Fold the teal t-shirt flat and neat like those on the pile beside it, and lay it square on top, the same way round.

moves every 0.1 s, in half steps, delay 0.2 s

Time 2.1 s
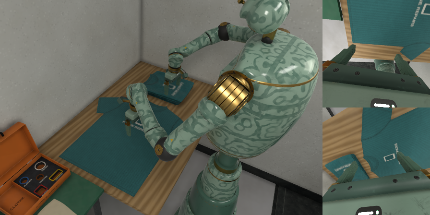C541 R529726548499600500441500419110e592643569 L485727469501600500560500580110e517688406

hold
B502500502
B506501506
B512503511
B517504516
L496502500 B520504520
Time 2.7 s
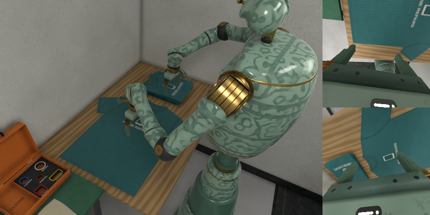C541 R525726547499600500443499418110e588643570 L482727468500600500558500581110e515688406

B522505523
R502498499 B523506523
B522505521
B519504519
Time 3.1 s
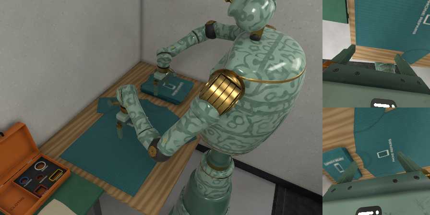C541 R509726546499600500448499414110e571643573 L472727464501600500553500585110e509688404

B515503515
B510502509
hold
hold
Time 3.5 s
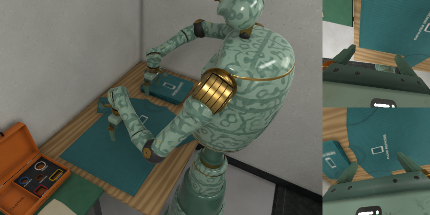C541 R499726545500600500452500412110e560643574 L465728461501600500549500587110e505688403

L497492499500506500460
L487486499500514500460
L480482498500518500460
L480482498500520500480
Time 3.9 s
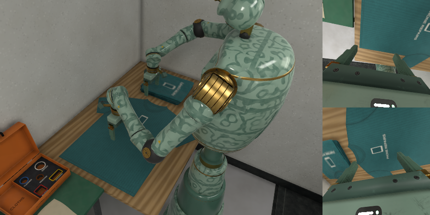C541 R499726545499600500452500412110e559643574 L464726461501600500553500585070e504688403

L480478498500522500500
L478476499500524500500
L475474498500526500500
L471474499500528500500
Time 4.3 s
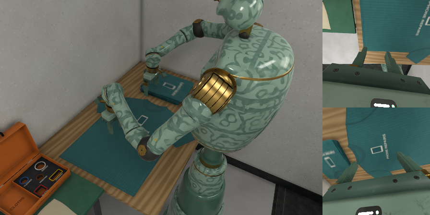C541 R499726545499600500452500412110e559643574 L459721461501600500566500575050e499685404

L469472498501528502500e467472495
L471470497501530502500
L470468496500532500500
L469468498500532500500e471470504
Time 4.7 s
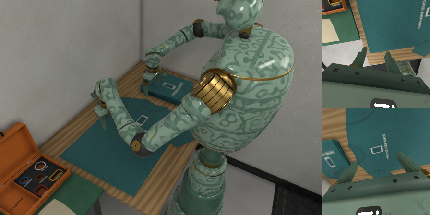C541 R499726545499600500452500412110e559643574 L452715460500600500581500558050e493679404

L467468499500534500500e467466499
L464466498500534500500e471468504
L463466496500534500500
L466466497500534500500e477470508
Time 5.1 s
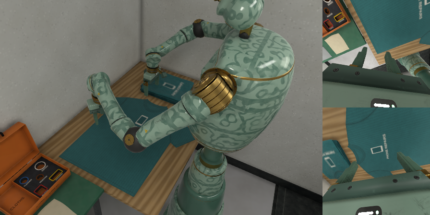C541 R499726545499600500452500412110e559643574 L445709460501600500593500536050e487673404

L467466499501536502500e476466504
L464466498501534502500
L466466497500534500500
L468468496500534500500e481470511
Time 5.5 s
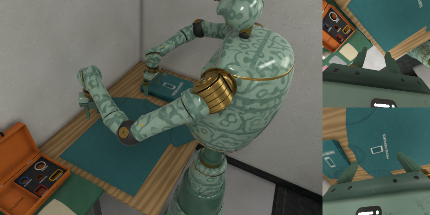C541 R499726545499600500452500412110e559643574 L437701460500600500599500510050e482666406

L469468498501532502500e479468507
L469468498501530502500e482470510
L471470497500528500500
L472472497500528500500
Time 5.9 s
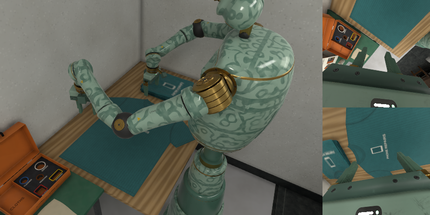C541 R499726545499600500452500412110e559643574 L430695459500600500599500485050e478659409

L473474498501526502500
L476476499501524502500
L478478499499522503500
L480478498499520503500
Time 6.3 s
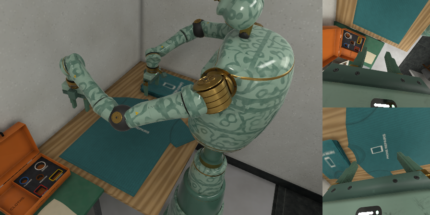C541 R499726545499600500452500412110e559643574 L424689459501600500594500466050e476654412

L482482499500518500500
L485484500500516500500
L493490499
hold
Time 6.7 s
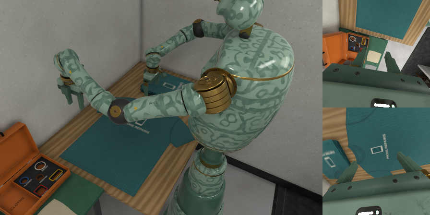C541 R499726545499600500452500412110e559643574 L419685459500600500588500453050e474650416

hold
hold
L500500500500502500500
R501500497498502501500
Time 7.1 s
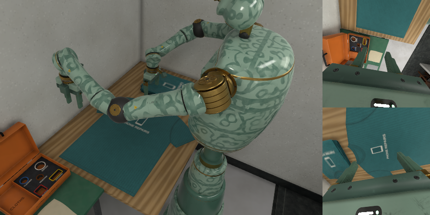C541 R499726545499600500452500412110e559643574 L419685458500600500588500452050e474650416

R499500492496504500500
R497500482490508502500
R493500473486514504500e502504499
R491498465480520504500e500502500
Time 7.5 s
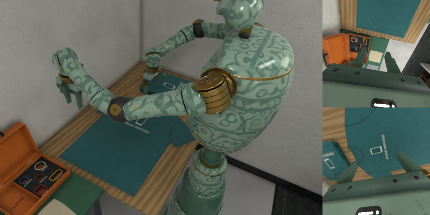C541 R498726543499600496449496414110e560644574 L419685459500600500587500451050e474650416

R486494456474524505500e503504501
R482492447469530504500e504510500
R475488441463536505500e504512498
R470482439458542503500e506516498
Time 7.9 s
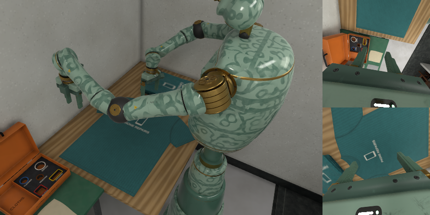C541 R495725533493597478435479427110e560645574 L419685459500600500587500451050e474650416

R462472438453548503500e508516499
R456464438449552502500e509516501
R447454442443560498500e511518500
R438446453437566495500e513520499
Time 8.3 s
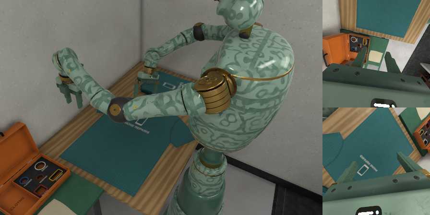C541 R487720520479585451416459464110e561648573 L419685459500600500587500451050e474650416

R429436467434572493500e513520499
R424432485430576489500e513522499
R420430506424580485500e514524498
R418434533419584483500e514524498
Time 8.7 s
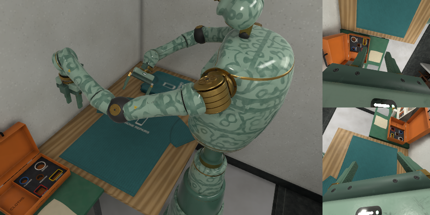C541 R472707513452558434412465532110e563652573 L419685459500600500587500451050e474650416

R419440561414588478500e516524497
R426454586411588475500e515526496
R437468606411590475500
R446482628411592475500
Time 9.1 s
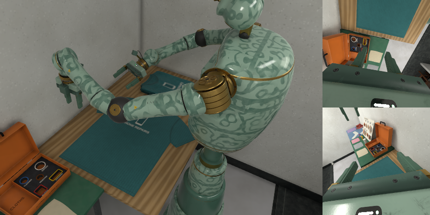C541 R455694525420530448451518585110e565657572 L419685459500600500587500451050e474650416

R456490647413596481500
R472496658423596483500
R490500659432594483500e501510493
R509508648437590481500e496510491
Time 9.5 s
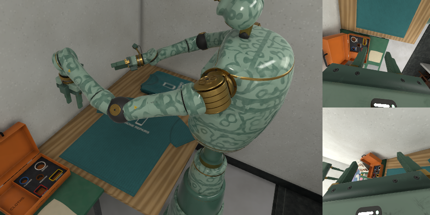C541 R445692555403525495515573566110e567660571 L419685459500600500587500451050e474650416

R530522626442584477500e494508492
R549534603444576472500e492504492
R563540580447568468500
R569534560455560465500
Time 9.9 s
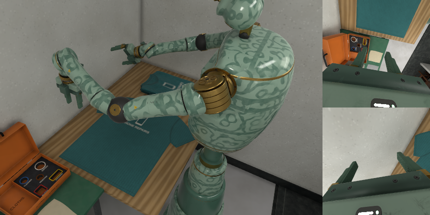C541 R451696583420548536553584505110e566661570 L419685459500600500587500451050e474650416

R573522547461552460500
R572506536466540460500e487486499
R570494526470528461500e487486499
R567484519473518464500e486484502
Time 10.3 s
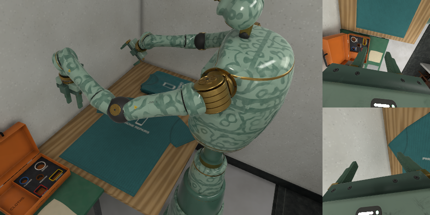C541 R466701594453578541567562459110e564659570 L419685459500600500587500451050e474650416

R563476510474512465500e488480503 L502498499
R558474503475506467500e488480503
R552472499477500471500e488480503
R547470497478494475500e490482502
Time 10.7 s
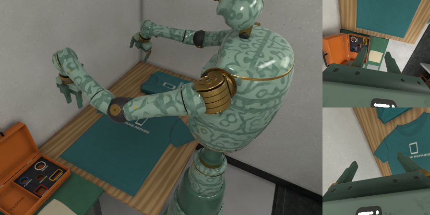C541 R479697596478594527574534442110e563656571 L419685459500600500587500451050e474650416

R541468495480492478500e492484501
R537470495481490482500e492484501
R531472496485490485500e492486501
R525474498486490488500e494488501
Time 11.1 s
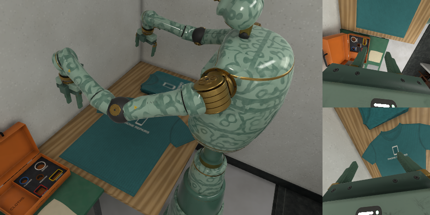C541 R488691596492599511581513443110e561652572 L419685459500600500587500451050e474650416

R522478499490490491500e492490501
R517480499491490493500e496490502
R513486499493492494500e496492500
R511488500497494497500e497498499
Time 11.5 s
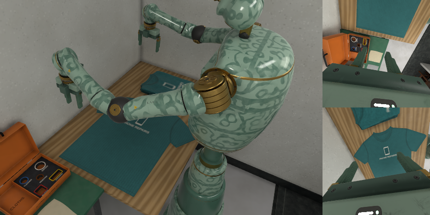C541 R493687595498600502586503449110e560650572 L419685459500600500587500451050e474650416

R506492499497496499500e500498500
hold
hold
hold
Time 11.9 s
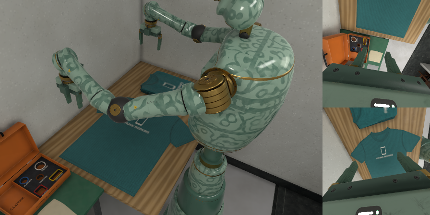C541 R494685595500600500587500452110e560650572 L419685459500600500587500451050e474650416

R502502499 L502502499
R502506499e501504502 L500506500e499508498
R502514499e502510504 L500512500e498512496
R500520500e502516506 L500520500e498518494
R500526500e502524506 L500526500e497524493
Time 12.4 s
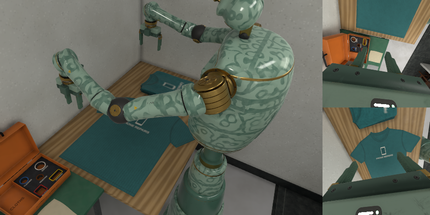C541 R494687595500600500587500452110e560651572 L419687459500600500587500451050e474651416

R500532500e502532504 L501534497e497532493
R500538500e502536504 L502538499e498536494
R502544499e502538506 L500544500e498540494
R502550499e504542505 L500550500e498542494
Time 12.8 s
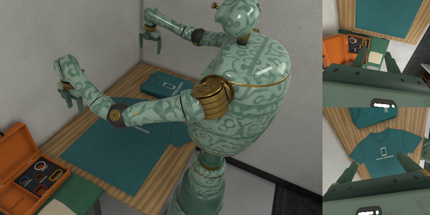C541 R494694595500600500587500452110e561657573 L419694459500600500587500451050e473658414

R502548499e502542504 L502548499e498542494
R500540500e500538504 L502540499e498540494
R500536500500500500500e500536504 L500536500e496538495
R502538499e501538506 L500538500e496538495
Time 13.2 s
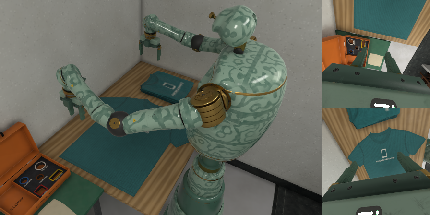C541 R494705595500600500588500452110e561666574 L419704459500600500587500451050e473667413

R502540499e502540506 L500538500e496540495
R502540499e500540504 L502538499e496540495
R502538499e500538504 L502538499e496538495
R502536499e501536506 L502538499e496538495
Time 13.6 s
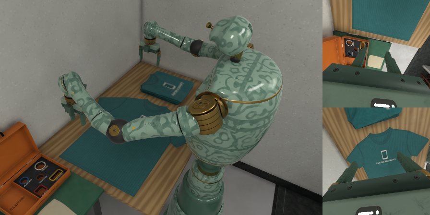C541 R494713595500600500587500452110e562675576 L419713459500600500587500451050e472676412

R500540500e501538506 L499540498e496538495
R500540500e501540506 L500540500e496540495
R500538500e501538506 L500538500e494540496
R502536499e501538506 L502536499e495538493
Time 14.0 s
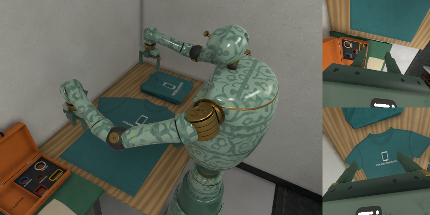C541 R494722595500600500588500452110e562684577 L419722459500600500587500451050e471684411

R502538499e501538506 L502538499e495538493
R502538499e501538506 L502538499e493538494
R500538500e499538507 L500538500e493538494
R500538500e499538509 L500538500e493538494
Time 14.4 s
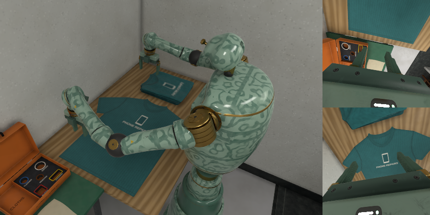C541 R494731595500600500587500452110e563692578 L419731459500600500587500451050e470693410

R502540499e499538509 L500540500e493540494
R502538499e501538508 L502538499e493538494
R500534500e499534509 L502534499e493536494
R500536500e499534509 L499534498e493536494
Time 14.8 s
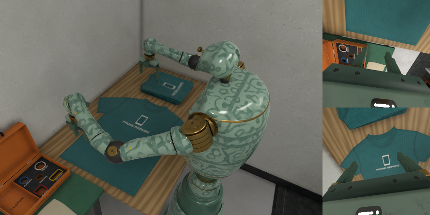C541 R494739595500600500588500452110e563701580 L419739459500600500587500451050e469701409

R502538499499500498500e499536509 L500538500e493536494
R502538499e500538511 L502538499e492536492
R500536500e501538513 L502538499e491538493
R500538500e503540512 L500540500e491540493
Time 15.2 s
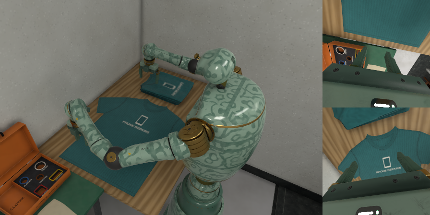C541 R494748596501600500588499452110e563709582 L419747459500600500587500451050e467709407

R502542499e503542512 L500542500e491540493
R503542501e503540512 L502540499e490538491
R500540500e503538512 L502538499e491538493
R501538497e501538513 L502538499e491538493
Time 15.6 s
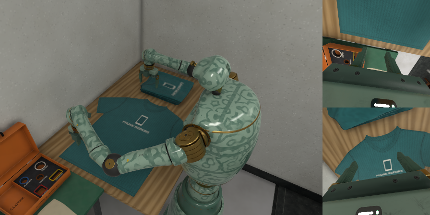C541 R494757596501600500588499452110e564717585 L419756459500600500587500451050e465718405

R502536499e502538514 L500538500e490536491
R500542500e502540514 L500542500e490538491
R500542500e502538514 L502542499e490538491
R502540499e504538514 L502540499e490536491
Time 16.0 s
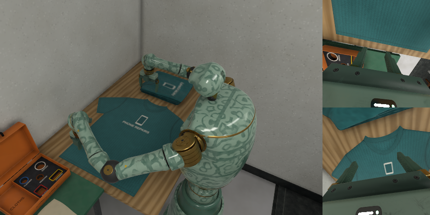C541 R494766595501600500588499452110e564726588 L419765459500600500587500451050e463726403

R502538499e502536514 L502538499e490534491
R502538499e502534514 L502536499e490534491
R500536500e502532514 L501536497e487532490
R500532500e503532516 L500534500e487530490
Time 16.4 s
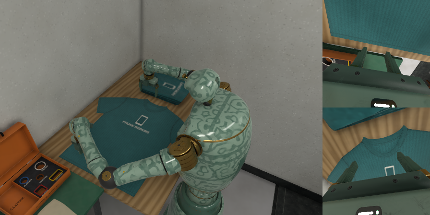C541 R494774595501600500588499452110e565734591 L419774459500600500587500451050e461734401

R502526499e503528518 L500528500e485528491
R502518499e502518514 L502518499e488518492
R502514499500500500500e504510509 L503512497e493508494
Re502502504 L502504499e498500496
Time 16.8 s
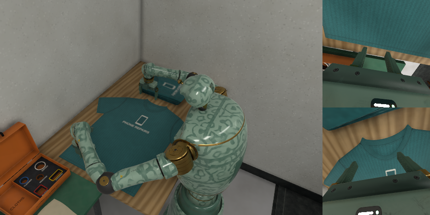C541 R494781596501600500588499452110e565740594 L419780459500600500587500451050e458740399

Le499498498
hold
hold
R502500499
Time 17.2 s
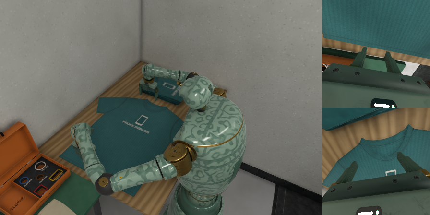C541 R494781595500600500588500452110e565740595 L419781459500600500587500451050e457739398

hold
R497502503501500502460 L496502502
R484508509501500502460 L485508506500498500500
R472514516500500500460 L476512510
R465516519500498500480 L469516513
R463518520 L467520514501498502500
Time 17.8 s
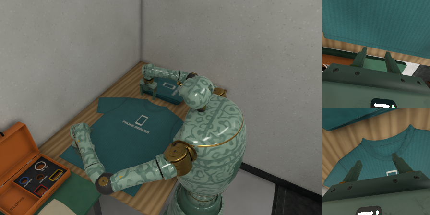C541 R492782597500600500588500452060e562741593 L417782460500600500588500452050e457740401

R461520521 L468520516
R461522521501498502500 L465522515
R461522521 L467524514500498500500
R467522521 L472524512
